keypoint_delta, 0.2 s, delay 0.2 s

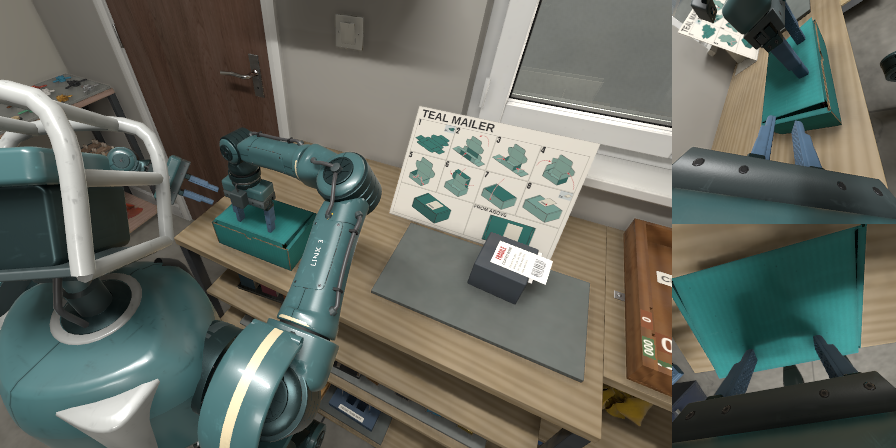R -209 599 650, -1 100 -1, 90 0 -44, 80. L -334 579 731, 84 54 5, -43 71 -55, 25. Base. Camera 701, -1 69 73, 100 2 0

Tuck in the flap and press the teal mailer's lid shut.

R501520499500500498500500498 L527455508430552483437583503 B500500500
